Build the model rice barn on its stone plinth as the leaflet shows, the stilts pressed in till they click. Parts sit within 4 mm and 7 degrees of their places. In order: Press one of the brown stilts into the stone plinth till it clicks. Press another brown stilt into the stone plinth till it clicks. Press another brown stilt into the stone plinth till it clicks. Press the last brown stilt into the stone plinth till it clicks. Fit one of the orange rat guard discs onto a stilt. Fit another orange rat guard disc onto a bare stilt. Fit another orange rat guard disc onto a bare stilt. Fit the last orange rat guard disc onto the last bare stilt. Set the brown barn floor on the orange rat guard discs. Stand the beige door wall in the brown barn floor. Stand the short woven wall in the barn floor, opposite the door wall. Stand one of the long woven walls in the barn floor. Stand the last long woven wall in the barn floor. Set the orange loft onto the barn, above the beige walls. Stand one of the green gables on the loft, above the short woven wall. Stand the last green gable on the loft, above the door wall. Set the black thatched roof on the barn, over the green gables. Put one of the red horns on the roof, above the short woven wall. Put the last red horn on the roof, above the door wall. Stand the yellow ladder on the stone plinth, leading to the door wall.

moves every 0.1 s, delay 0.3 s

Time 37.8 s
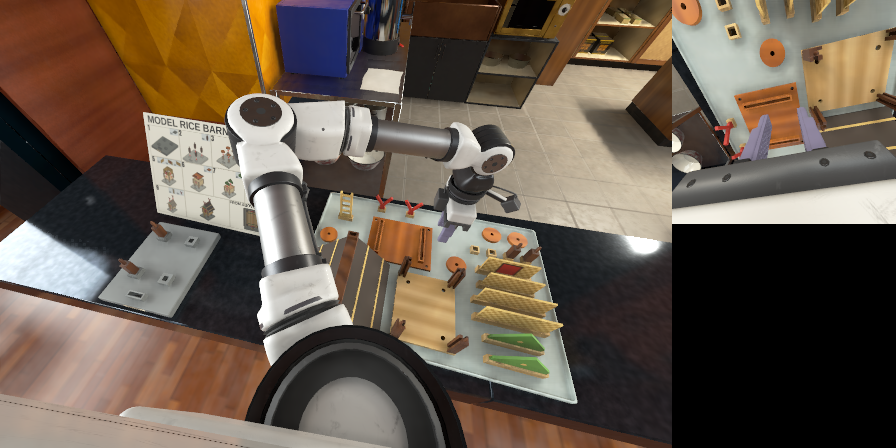C552 R565628340500600499476499403036e480556333 E508552

R553511502
R553511503
R552511503501501499500
R550511503
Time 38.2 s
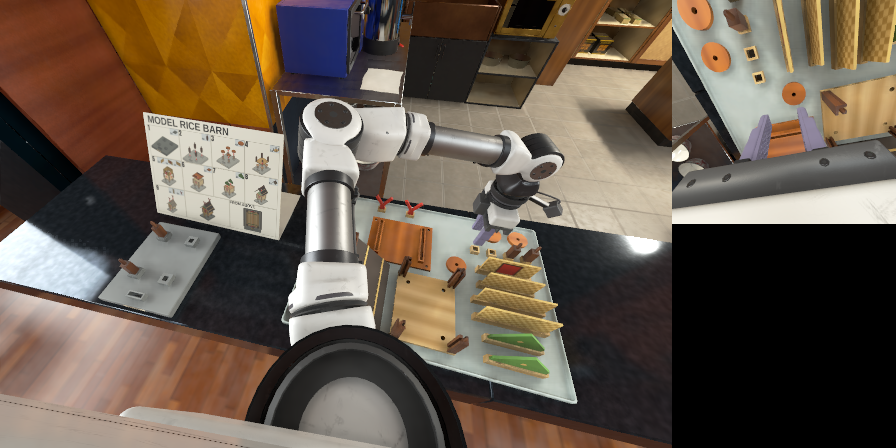C552 R589632341500600499476499403036e503561336 E508552

R542510503
R531507502
R519504502
hold
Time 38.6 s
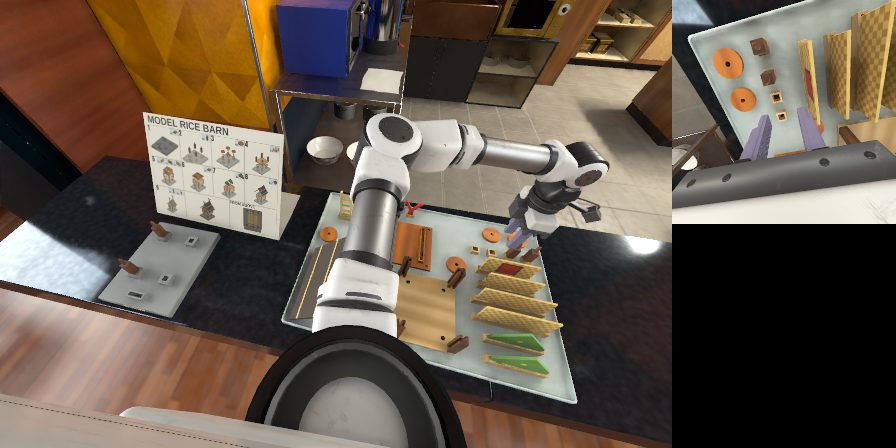C552 R610637342500600499475499403036e524566334 E508552

hold
hold
hold
R500508500500500501500
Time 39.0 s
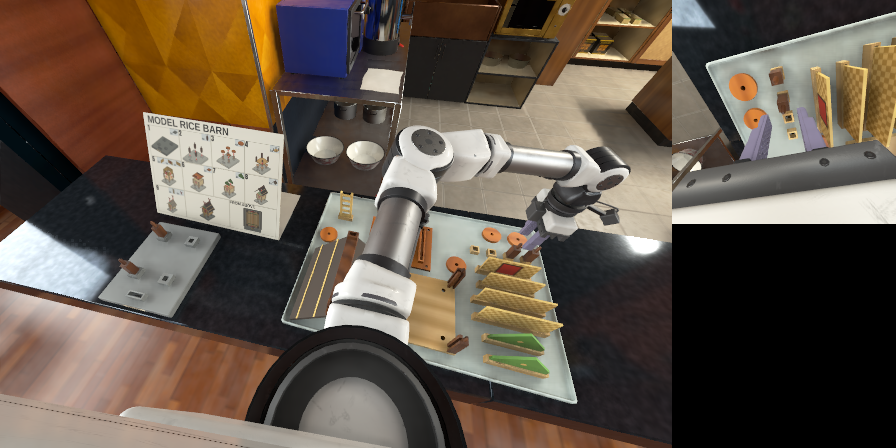C552 R617639343500600500475500403036e529567332 E508552

R501517501
R501525500
R500528500
R500526500
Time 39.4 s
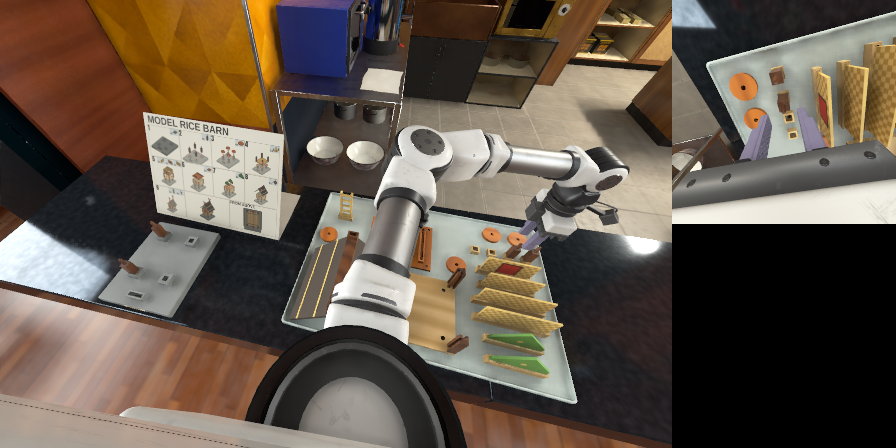C552 R617641343500600500475500403036e530569332 E508552

R499521500
R500516500
R500512500
R500507500
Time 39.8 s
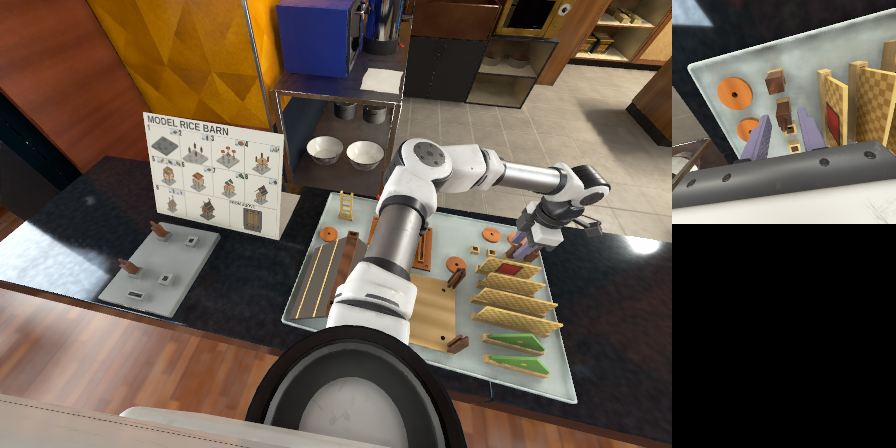C552 R617652343499600500475500403036e531575332 E508552

hold
hold
R500500500500500500464
hold
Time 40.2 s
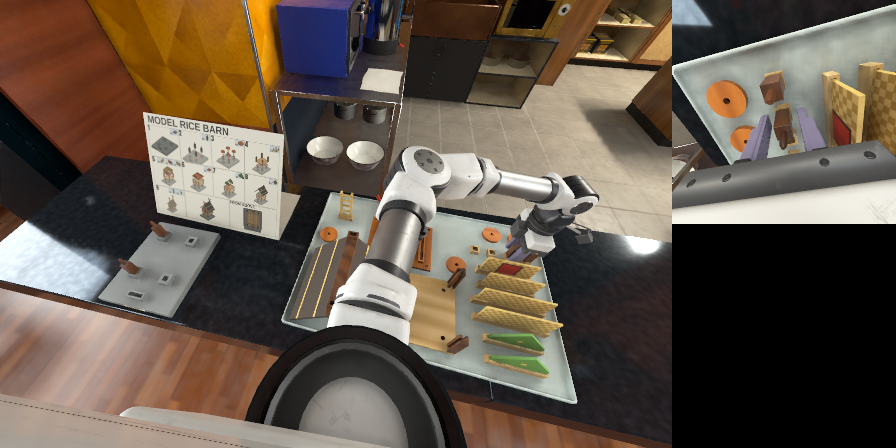C552 R617656343499600500475500403036e531577332 E508552

hold
hold
hold
hold
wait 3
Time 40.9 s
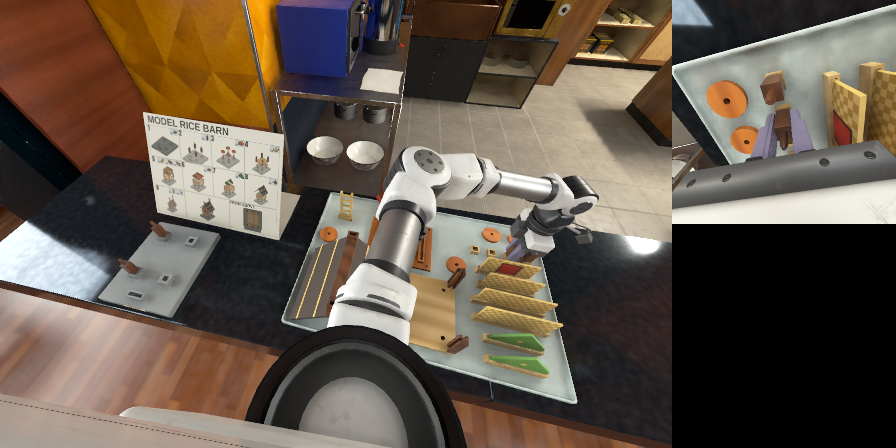C552 R617656343499600500475500403017e531577332 E508552

hold
R500491500
R498482500
R492474500
R484470500
R469472502
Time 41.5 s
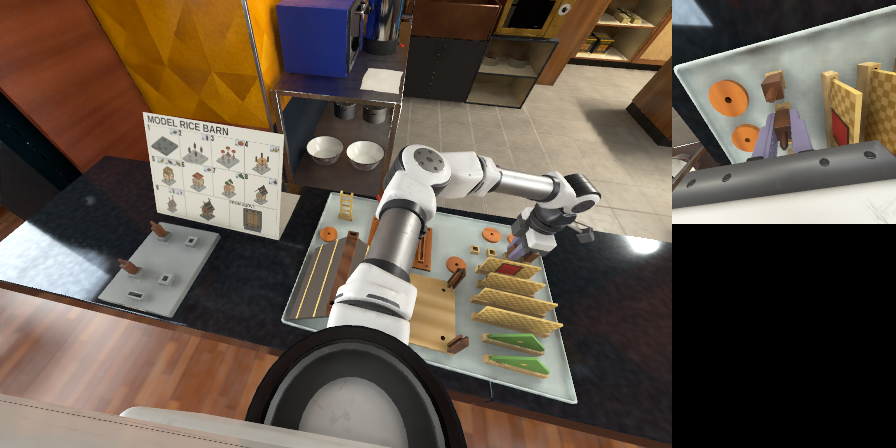C552 R617653343500600500475500403017e530574332 E508552

R456478503
R449481503
R447482503
R446482503
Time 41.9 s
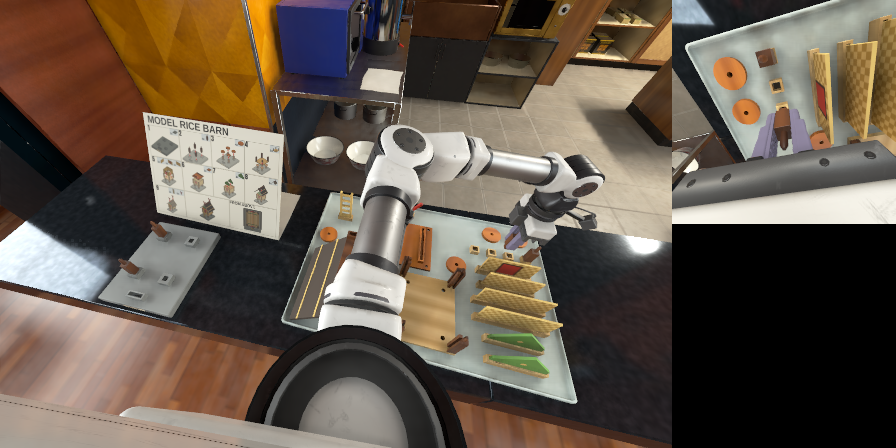C552 R605641344500600500475500403017e517567335 E508552

R446483502
R446484503499499500500
R445485503
R445484503e447492487
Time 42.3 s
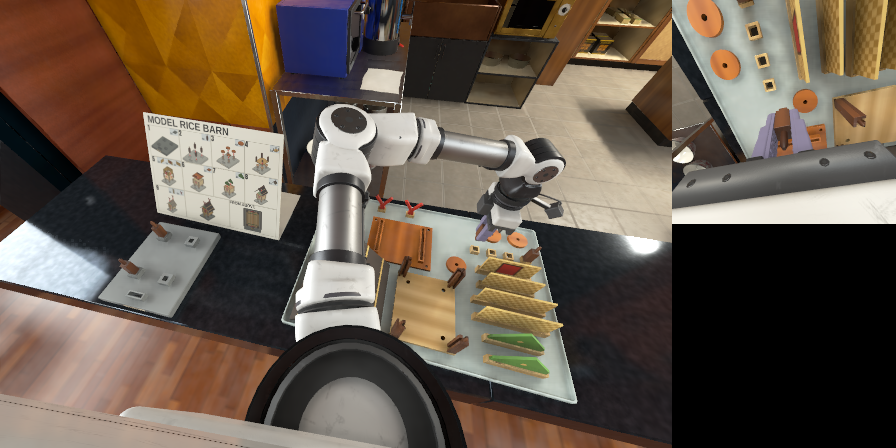C552 R582633345500600500475500403017e494560336 E508552

R446484503
R446485503
R445485503
R445484503
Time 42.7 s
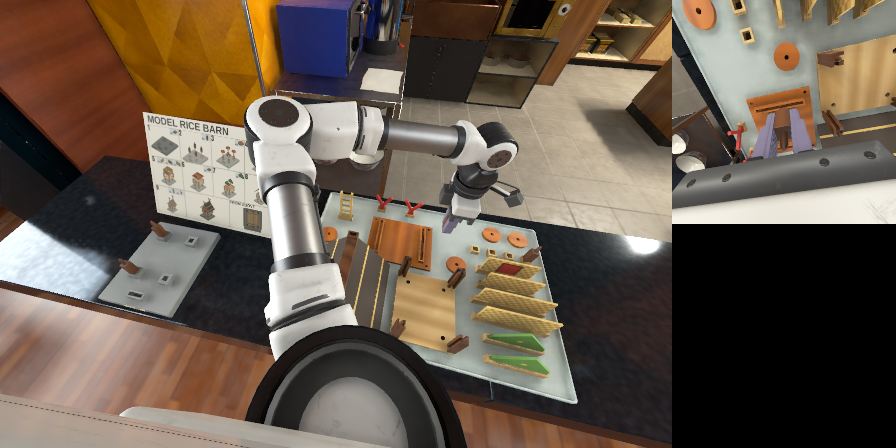C552 R559626346500600500476500403017e471555330 E508552

R446484503
R446485503500499500500
R446486503
R446491503
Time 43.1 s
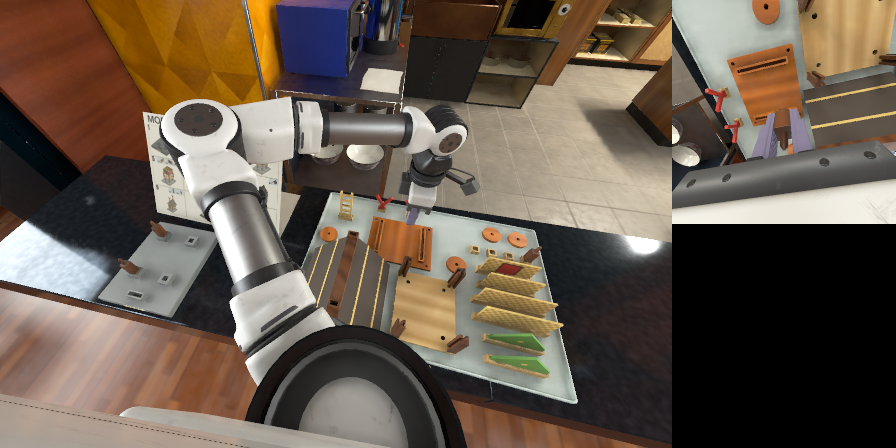C552 R535620347500600500476500403017e450552318 E508552

R446496503
R445500503
R444500503
R443500503
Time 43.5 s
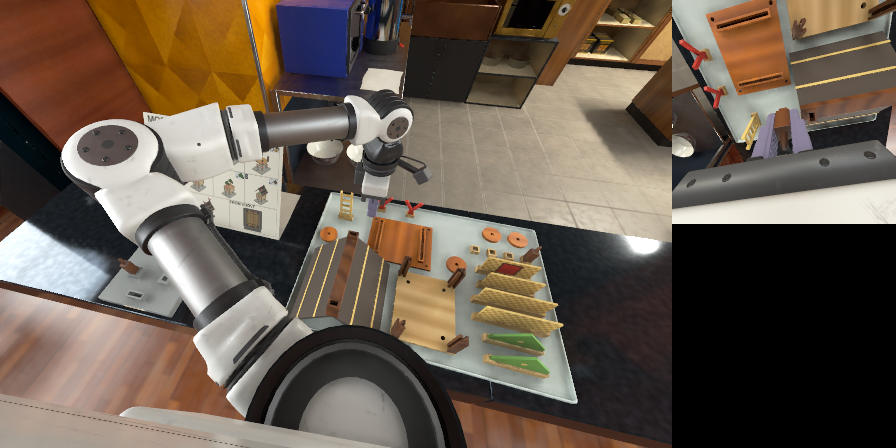C552 R512616348501600500476500403017e434551303 E508552

R443500503500499501500
R444501502
R445503502
R446509503
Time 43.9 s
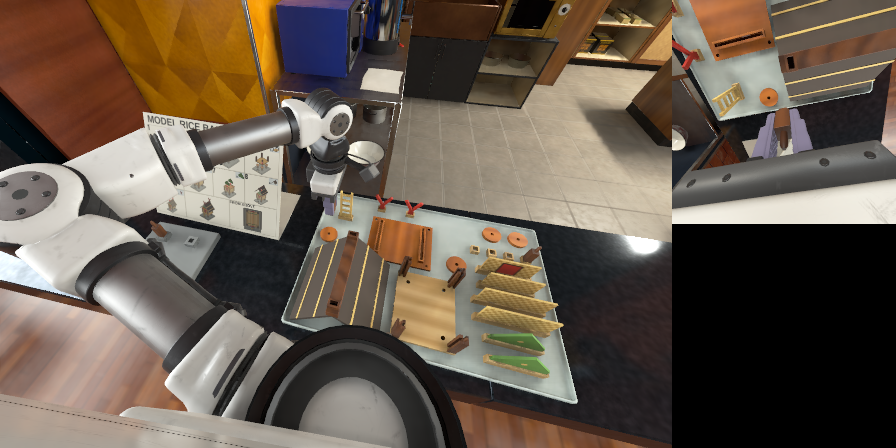C552 R488616349501600500477500403017e422554287 E508552

R446513503
R446516503
R446516502
R445515502
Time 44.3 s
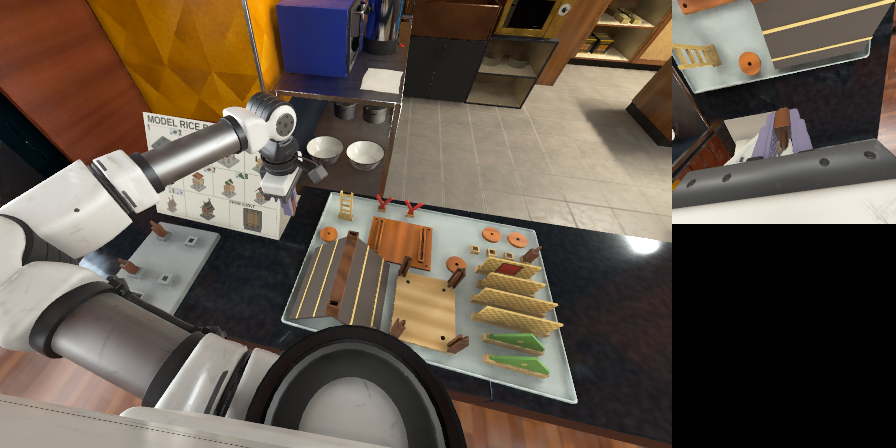C552 R465619350501600500477500403017e416558274 E508552

R445515502500499500500
R445515503
R446516502
R446515502
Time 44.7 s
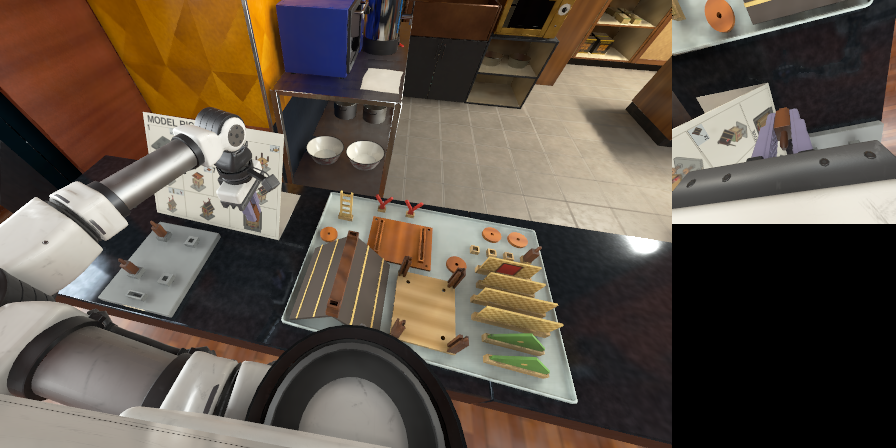C552 R441626351501600500478500403017e412563265 E508552

R446516502
R446516503
R447517503
R453518502
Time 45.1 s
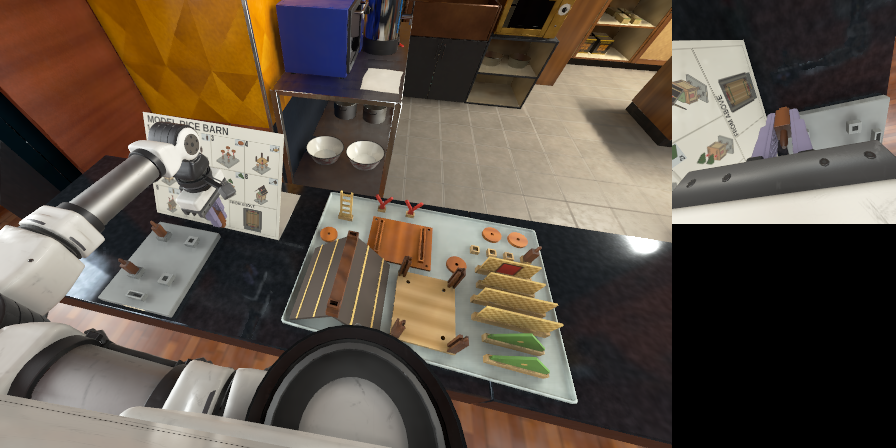C552 R418632352501600500478500402017e411567262 E508552

R461520502
R476522501
R489521501
R497513501
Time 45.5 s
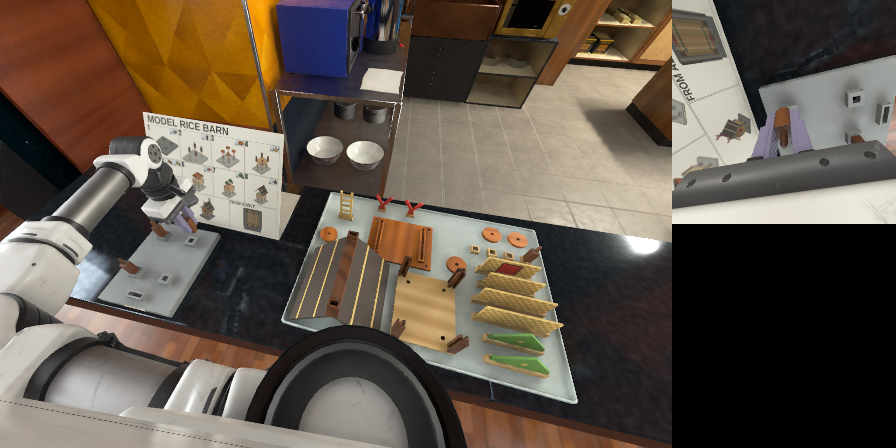C552 R398640353502600500478501402017e411573264 E508552

hold
hold
R500499500
hold
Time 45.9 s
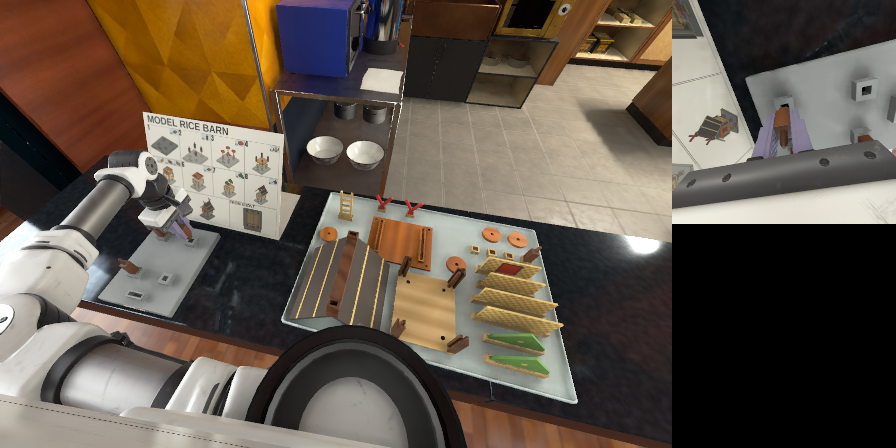C552 R395646353501600501478501402017e411576265 E508552

hold
R499504499500499501500
R499508499
R500511499500500501500
R500511500
R500512500
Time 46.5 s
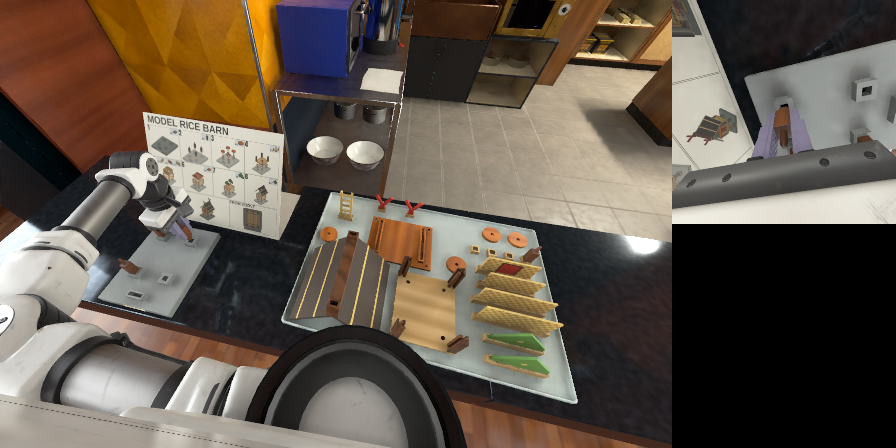C552 R395648353500600501479501402017e411576265 E508552

R500514500
R500514500
R499518500
R499519500
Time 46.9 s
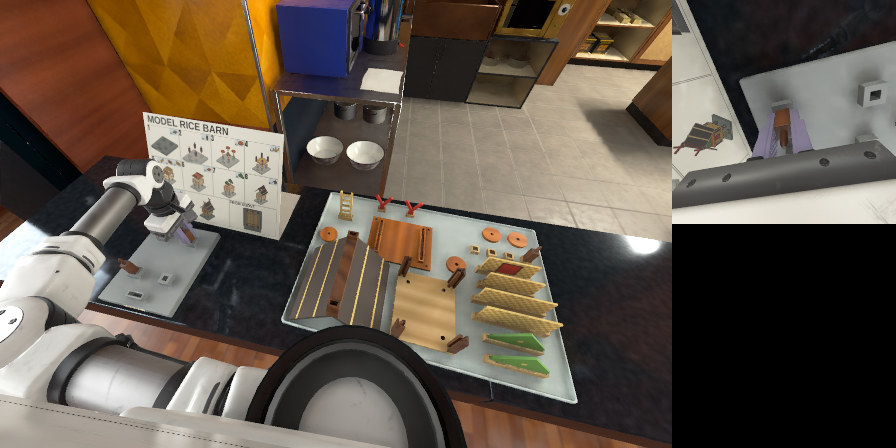C552 R395652353500600501479500402017e411578265 E508552

R500518500
R500513500
R500507500
R500502500
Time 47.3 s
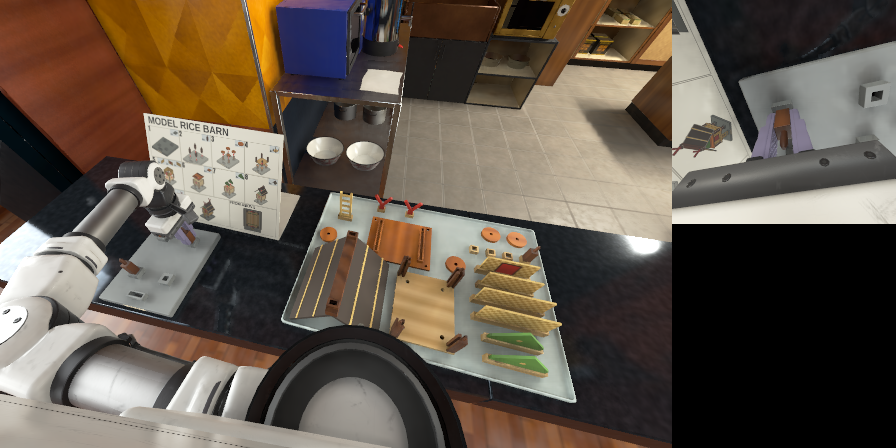C552 R394652353499600501479501402017e411579266 E508552

R500498500
R500497500
hold
hold
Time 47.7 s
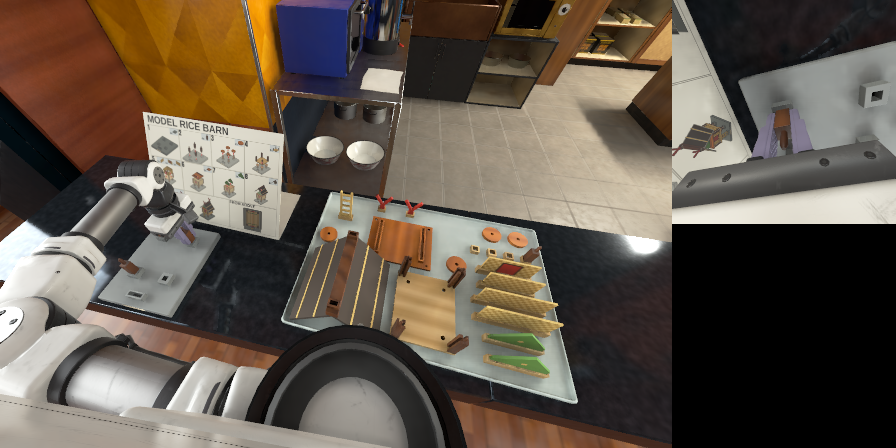C552 R395652352499600501479501402017e411578265 E508552

R500497500500500500519
hold
hold
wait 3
R500495500e500503499
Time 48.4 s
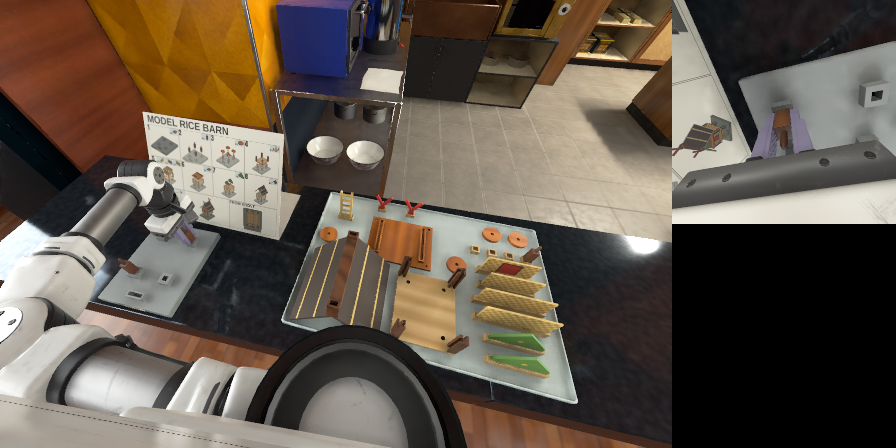C552 R395651353499600501479501402033e411578265 E508552

R500484500e499496499
R500474500
R501468500
R505466500
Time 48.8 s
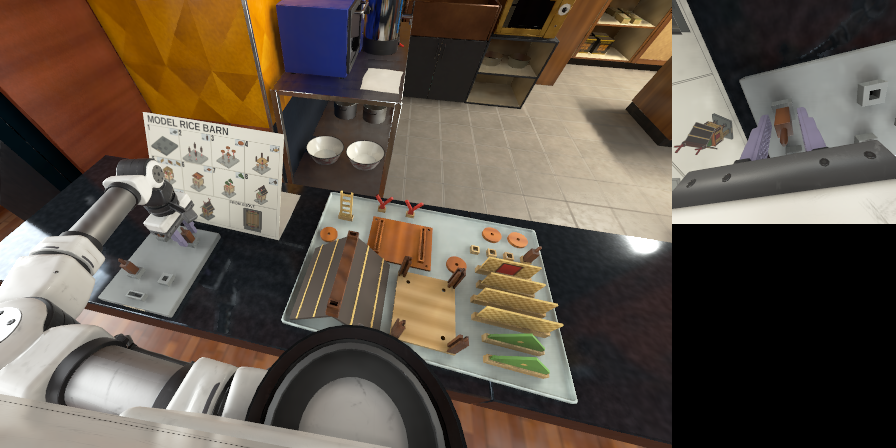C552 R395650353499600501479501402036e411578264 E508552

R513468500500500499500
R525474499
R539482498
R549489497
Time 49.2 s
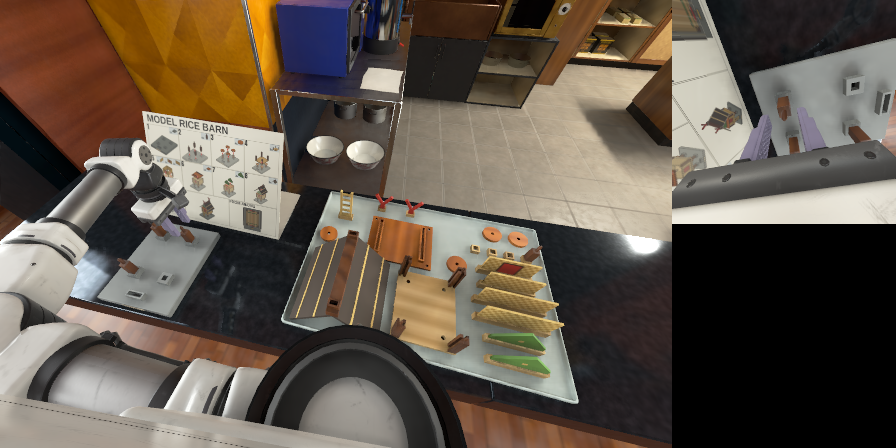C552 R396635353499600501479501402036e411569263 E508552

R554491497
R556493497
R556494497
R556493498500501499500
